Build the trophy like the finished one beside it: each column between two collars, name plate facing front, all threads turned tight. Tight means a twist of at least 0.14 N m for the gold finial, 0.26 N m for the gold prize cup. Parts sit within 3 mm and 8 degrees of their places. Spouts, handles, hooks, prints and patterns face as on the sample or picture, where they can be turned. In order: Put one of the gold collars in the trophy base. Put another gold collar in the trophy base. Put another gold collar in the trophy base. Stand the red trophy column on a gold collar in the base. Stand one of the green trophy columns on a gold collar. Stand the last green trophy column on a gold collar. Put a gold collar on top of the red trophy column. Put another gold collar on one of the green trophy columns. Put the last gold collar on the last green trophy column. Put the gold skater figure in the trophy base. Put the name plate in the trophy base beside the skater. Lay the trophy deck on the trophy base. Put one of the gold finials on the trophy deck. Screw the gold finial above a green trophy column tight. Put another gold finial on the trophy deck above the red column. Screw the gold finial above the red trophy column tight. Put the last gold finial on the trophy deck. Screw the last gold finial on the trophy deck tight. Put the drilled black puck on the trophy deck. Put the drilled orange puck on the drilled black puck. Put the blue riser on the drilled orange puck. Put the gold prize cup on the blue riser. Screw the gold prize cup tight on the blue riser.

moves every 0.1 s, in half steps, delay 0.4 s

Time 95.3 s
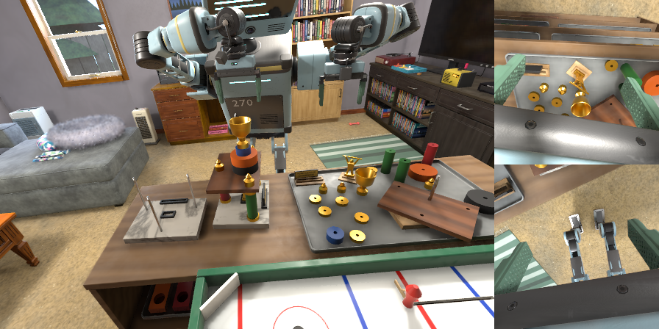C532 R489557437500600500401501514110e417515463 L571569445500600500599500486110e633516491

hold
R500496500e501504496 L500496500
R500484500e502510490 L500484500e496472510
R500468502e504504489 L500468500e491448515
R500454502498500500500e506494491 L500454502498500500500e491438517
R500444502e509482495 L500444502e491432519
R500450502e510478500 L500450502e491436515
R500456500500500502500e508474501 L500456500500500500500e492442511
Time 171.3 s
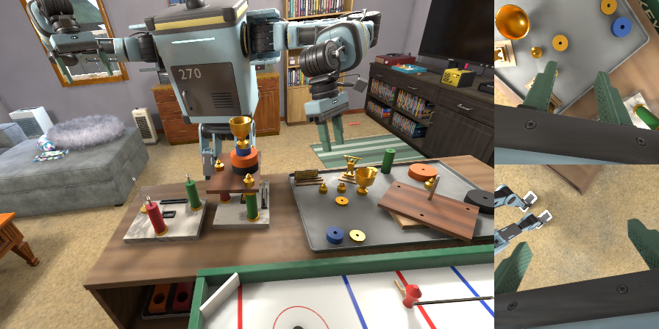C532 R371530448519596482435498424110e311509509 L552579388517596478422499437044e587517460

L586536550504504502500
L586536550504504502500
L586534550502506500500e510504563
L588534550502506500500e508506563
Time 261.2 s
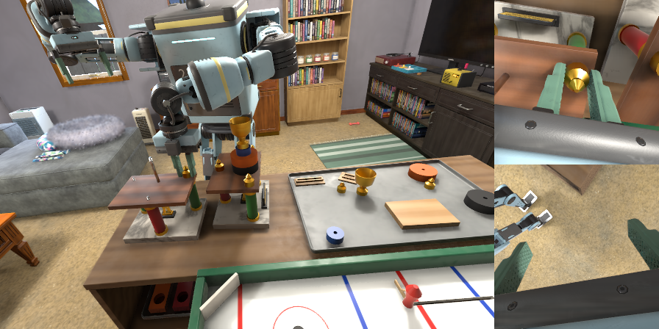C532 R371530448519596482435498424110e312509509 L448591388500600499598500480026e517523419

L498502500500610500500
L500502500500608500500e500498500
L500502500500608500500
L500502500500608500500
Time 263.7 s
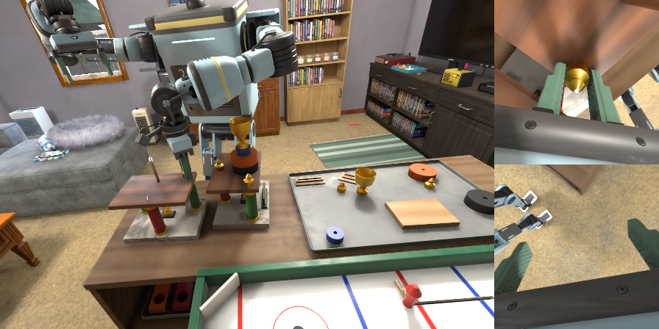C532 R371530448519596482435498424110e312509509 L448591388500600500454500589026e517523419

L500500498500468500500
L500500498498442500500e500496500
L498500500498416500500
L498498500500400500500
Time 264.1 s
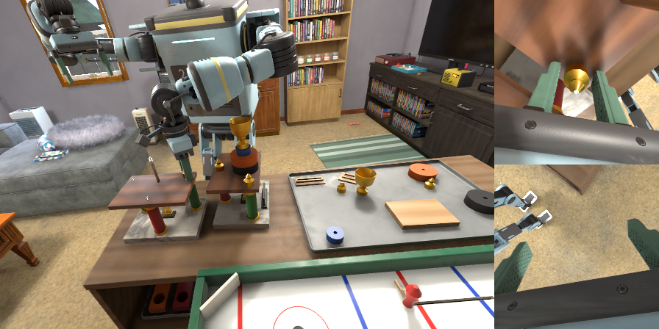C532 R371530448519596482435498424110e312509509 L448592388500600500453500588037e517523419

L500500502500396500500e500500500
L500500500500394500500
L500500500500394500500
L500502500500396500500e500498500
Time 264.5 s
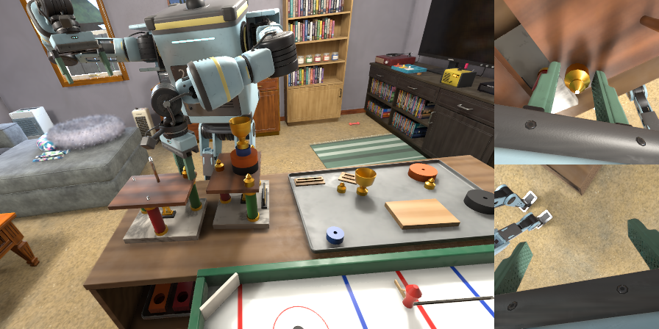C532 R371530448519596482435498424110e312509509 L448592388500600499422501563037e517522419

L500500500500396500500
L500498500500394500500
L502502500500394500500e500500500
L500500500500396500500
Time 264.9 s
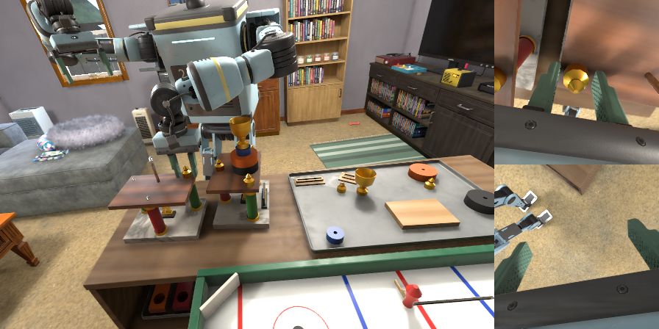C532 R371530448519596482435498424110e312509509 L447592388500600500401500490037e517523419

L500500500500396500500
L500502500500394500500e500500500
L500500500500394500500
L498498500500396500500
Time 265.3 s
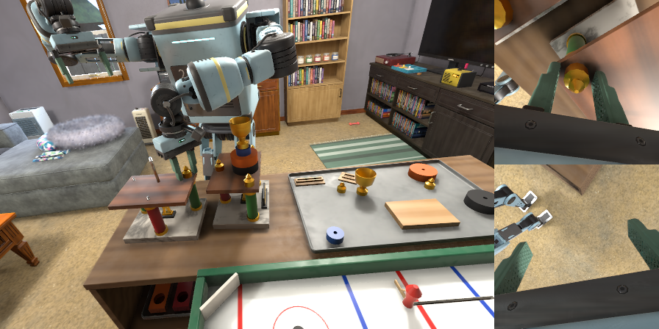C532 R371530448519596482435498424110e312509509 L448592388500600500436500423037e517523419

L500502500500396500500e500500500
L500500500500396500500
L500498500500394500500
L500500500500394500500
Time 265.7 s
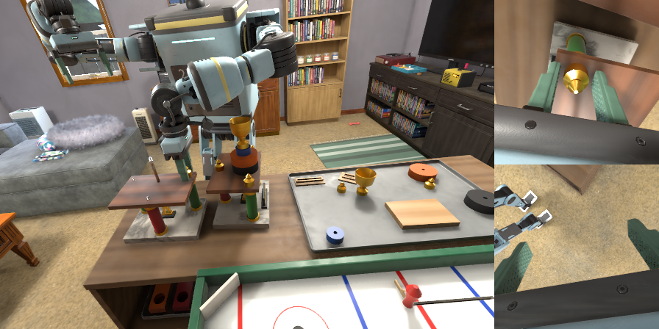C532 R371530448519596482435498424110e312509509 L448592388500600500509500400037e517523419

L500500500500394500500e500498500
L500500500500396500500
L500500500500396500500
L500502500500394500500e500500500
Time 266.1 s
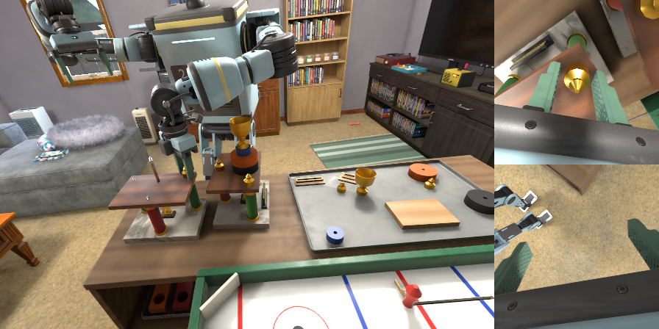C532 R371530448519596482435498424110e312509509 L447592388500600500576500435037e517523419

L502500500500394500500
L500498500500396500500
L500500500500396500500e500500500
L500502500500406500500
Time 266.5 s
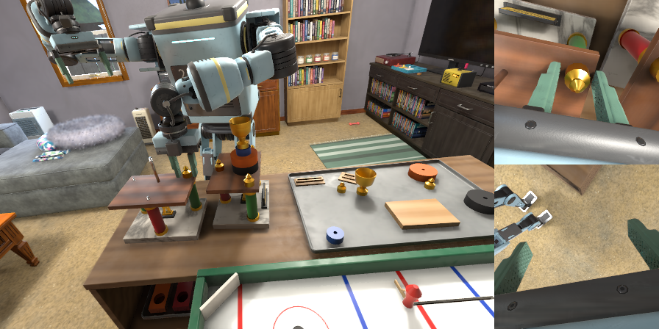C532 R371530448519596482435498424110e312509509 L447592388500600500600500507037e517524419

L500500500500426500500
L500500500500454500500
L500500500498480500500
hold
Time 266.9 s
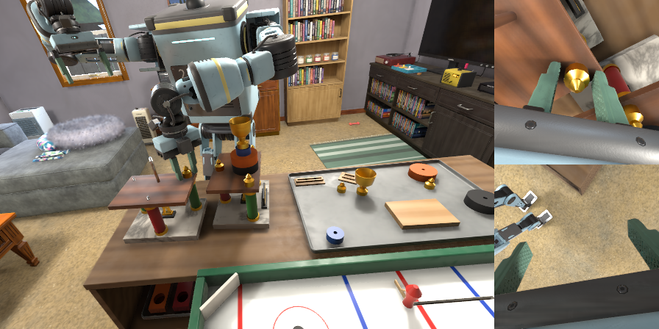C532 R371530448519596482435498424110e312509509 L448592388500600500566500575037e517524419

L500500500500500500500
L500500500500500500487
hold
hold
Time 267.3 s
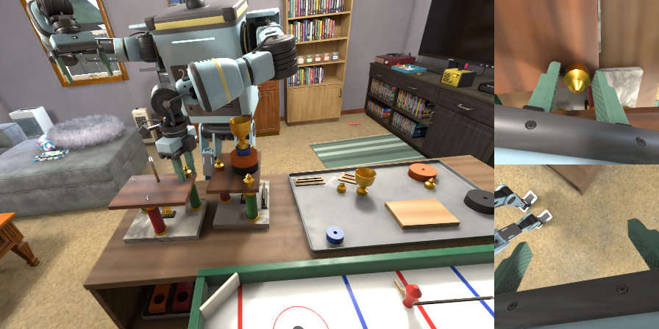C532 R371530448519596482435498424110e312509509 L448592388500600500534500594037e517524419

hold
L500500500500512500500
L500500500500534500500
L500500500500560500500
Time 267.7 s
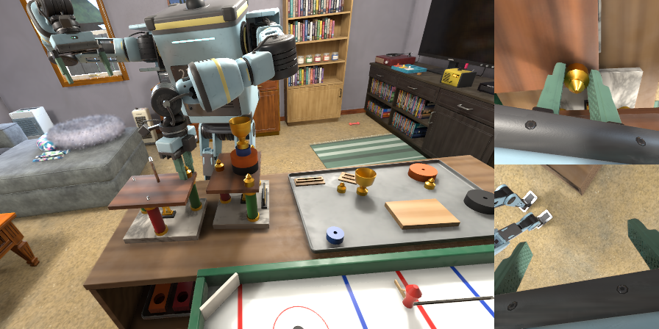C532 R371530448519596482435498424110e312509509 L448592388500600499534501594026e517524419

L500500500500584500500e498494500
L500500500500598500500
L500500500500604500500
L500500500500606500500e498498500
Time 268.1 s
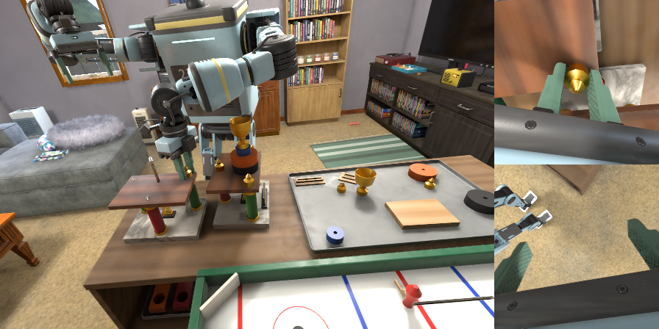C532 R371530448519596482435498424110e312509509 L448592388500600499544501590026e517524419

L500500500500606500500
L500500500500604498500
L500500500500604498500e498496498
L500500500500606500500
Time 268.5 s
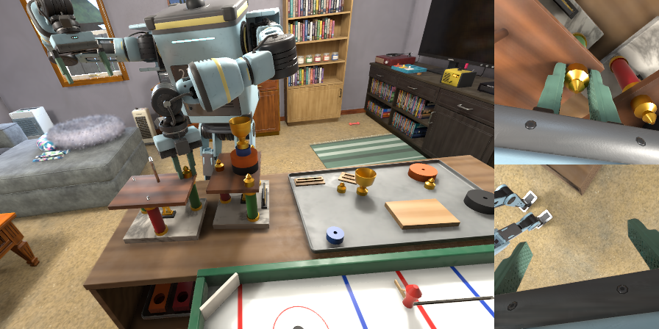C532 R371530448519596482435498424110e312509509 L448592388500600499591500542026e517524419

L500500500500606500500
L500500500500606500500e498498502
L500500500500606500500
L500500500500606500500
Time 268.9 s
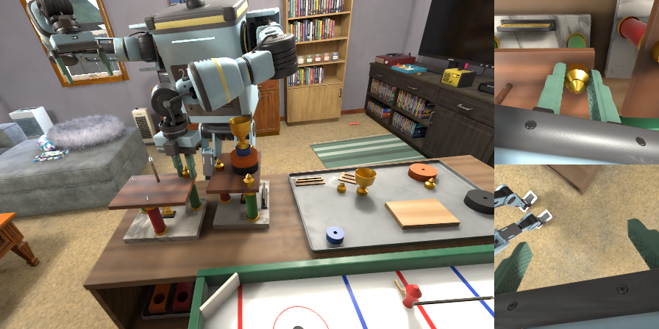C532 R371530448519596482435498424110e312509509 L448592388500600500594500466026e517523419

L500500500500604500500e498498498
L500500500500604500500
L500500500500606500500
L500500500500606500500e498496500
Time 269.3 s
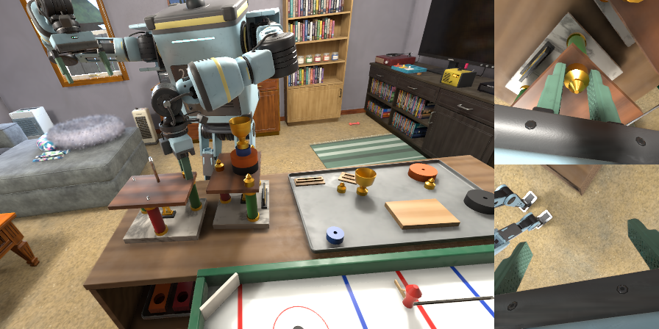C532 R371530448519596481435498424110e312509509 L448592388500600500543500410026e517523419

L500500500500606500500
L500500500500604500500
L500500500500604500500
L500500500500606500500e498496500
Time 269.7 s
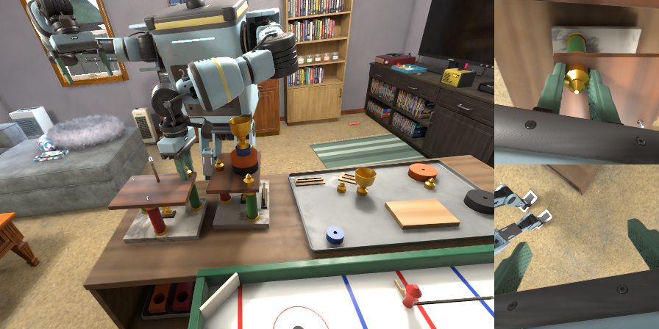C532 R371530448519596482435498424110e312509509 L448592388500600500467500406026e517523419

L500500500500606500500
L500500500500606500500
L500500500500604500500e500498498
L500500500500604500500
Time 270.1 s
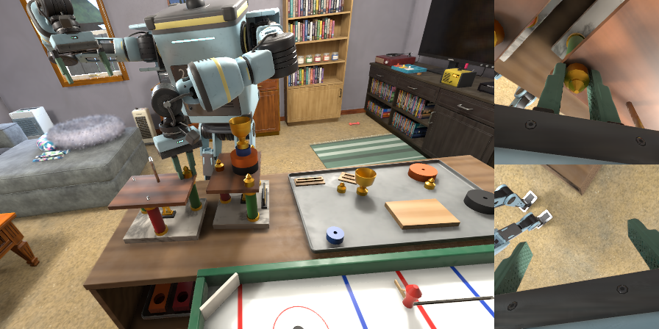C532 R371530448519596482435498424110e312509509 L448592388500600500410500456026e517523419

L500500500500606500500
L500500500500594500500e500496500
L500500500500572500500
L500500500500546500500
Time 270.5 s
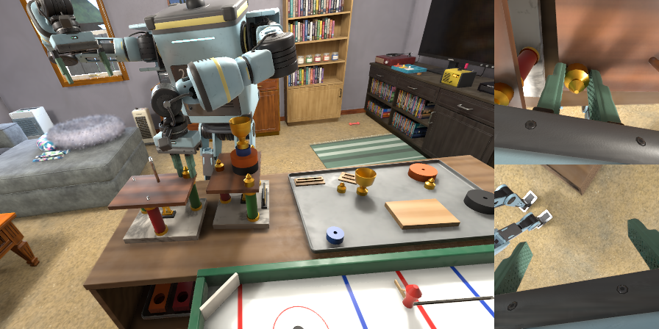C532 R371530448519596482435498424110e312509509 L448592388500600500405500532026e517523419

L500500500500520500500
hold
hold
L500500500500500500511
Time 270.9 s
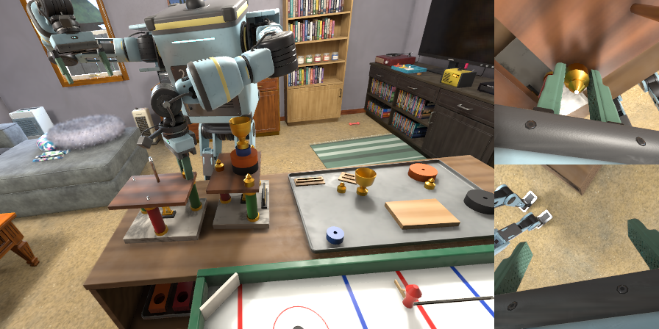C532 R371530448519596482435498424110e311509509 L448592388500600500445500584026e517522419

hold
hold
hold
L500500500500496500500
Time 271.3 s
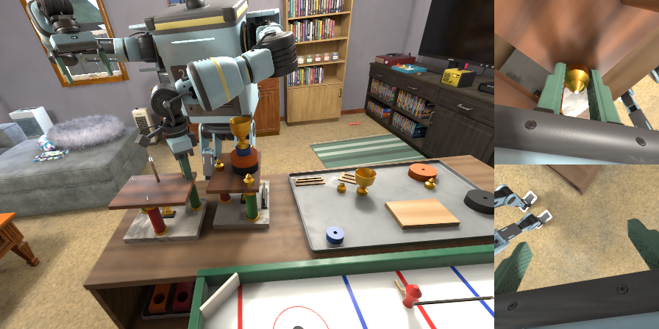C532 R371530448519596482435498424110e311509509 L448592388500600500453500588027e517523419

L500500500500478500500
L500500500500456500500
L500502500500428500500
L500500500500406500500e500496500
L500500500500398500500
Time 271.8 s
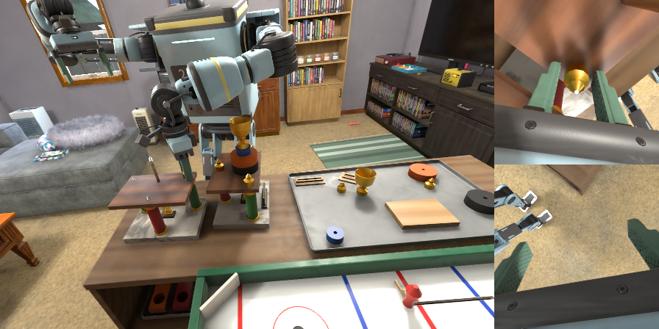C532 R371530448519596482435498424110e311509509 L448592388500600500452500588037e517523419

L500498500498396500500
L500502500500394500500e500500500
L500500500500394500500
L500500500500396500500
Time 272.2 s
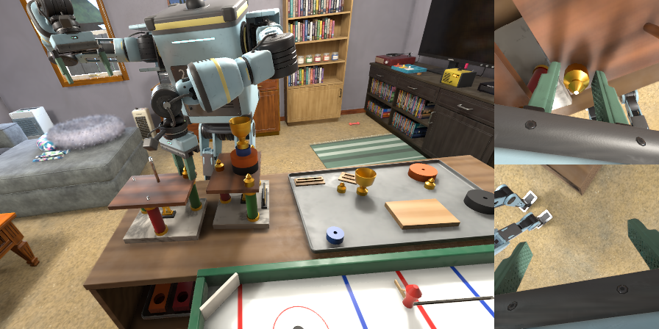C532 R371530448519596482435498424110e311509509 L448592388500600500416500555037e517523419

L500500500500396500500e500500500
L500500500500394500500
L500498500500394500500
L500502502500394500500e498500500
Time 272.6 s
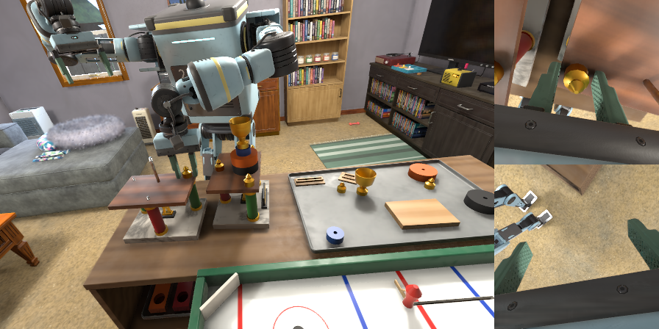C532 R371530448519596482435498424110e312509509 L448592388500600500402500480037e517523419

L500500500500396500500
L500498500500396500500
L500500500500394500500e500500500
L500500500500394500500
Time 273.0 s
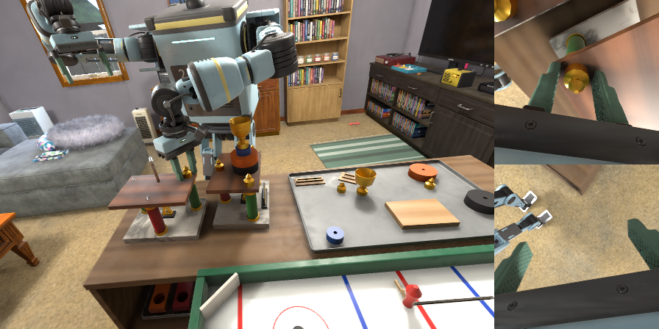C532 R371530448519596482435498424110e312509509 L448592388500600500444500417037e517523419

L500500500500396500500
L500500500500396500500e500500500
L500500498500394500500
L500500500500394500500
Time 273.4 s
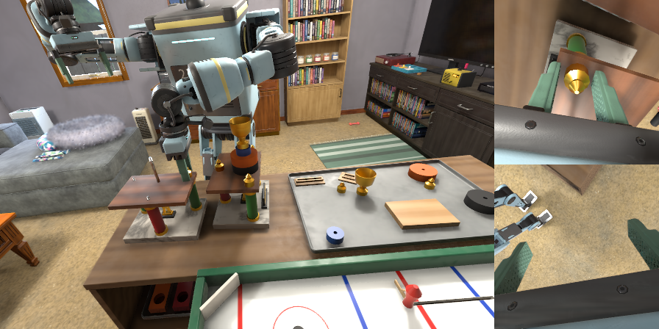C532 R371530448519596482435498424110e312509509 L448592388500600500518500402037e517523419

L500500500500396500500e500498500
L500500500500396500500
L500500500500396500500
L500500500500394500500e502500500
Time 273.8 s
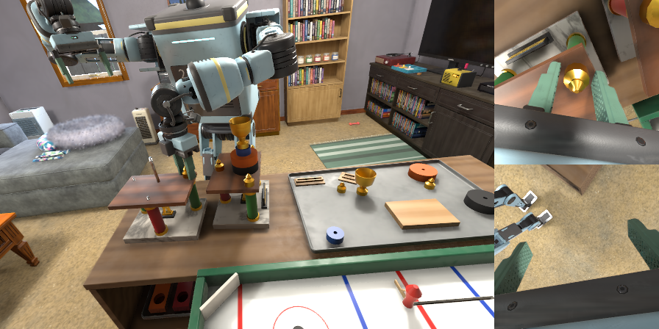C532 R371530448519596482435498424110e312509509 L448592388500600500582500443037e517524419

L500500500500394500500
L500500500500394500500
L500500500500398500500e502500502
L500500500498416500500
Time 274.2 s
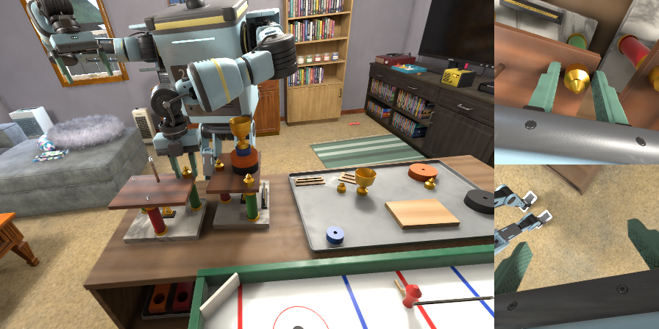C532 R371530448519596482435498424110e312509509 L448592388500600500599500517037e517524419

L500500500498440500500
L500502502500468500500
L500500500
hold
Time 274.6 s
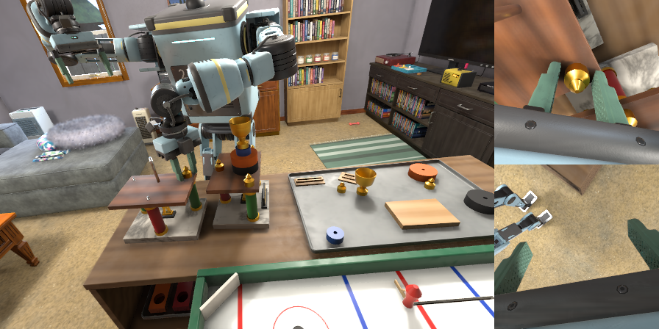C532 R371530448519596482435498424110e312509509 L448592388500600500559500581037e517524419

L500500500500500500487
hold
hold
hold
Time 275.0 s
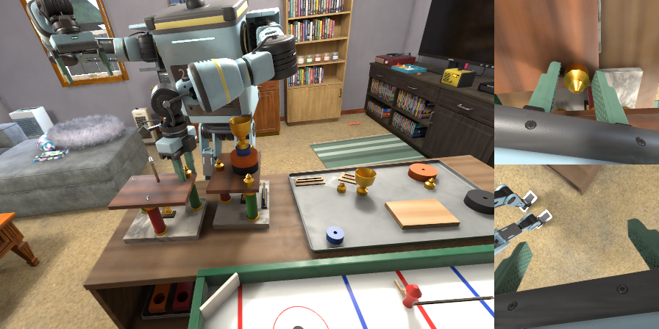C532 R371530448519596482435498424110e312509509 L448592388500600500534500594037e517524419

L500500500500504500500
L500500500500522500500
L500500500500546500500
L500500500500572500500e500494500
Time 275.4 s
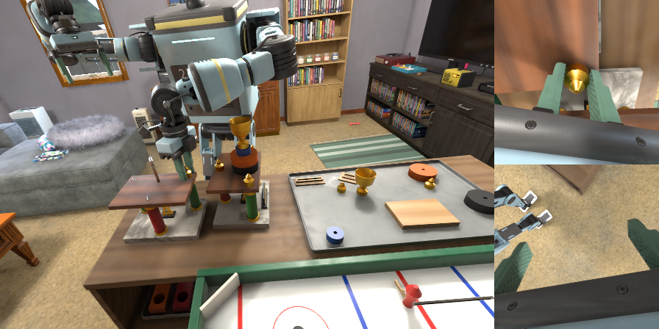C532 R371530448519596482435498424110e312509509 L448592388500600500533500594026e517524419

L500500500500594500500
L500500500500604500500
L500500500500604500500
L500500500500606500500e498494498
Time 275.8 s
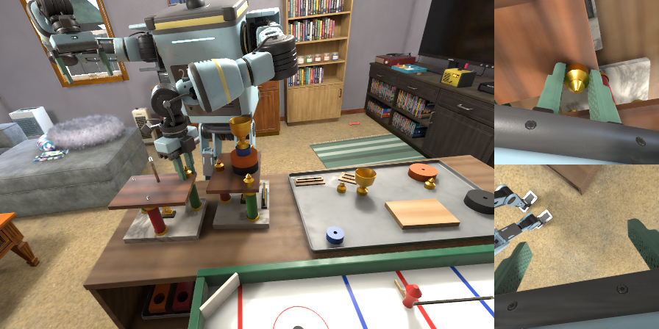C532 R371530448519596482435498424110e312509509 L448592388500600500555500584026e517525419

L500500500500606500500
L500500500500604500500
L500500500500604500500
L500500500500606500500e496496500
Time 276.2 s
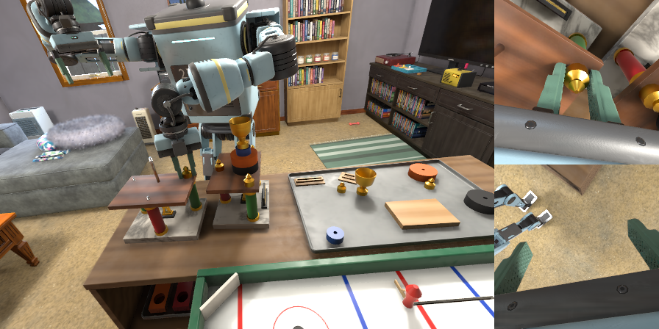C532 R371530448519596482435498424110e312509509 L448592388500600500597500524026e517524419

L500500500500606500500
L500500500500606500500
L500500500500606500500e498498500
L500500500500604500500
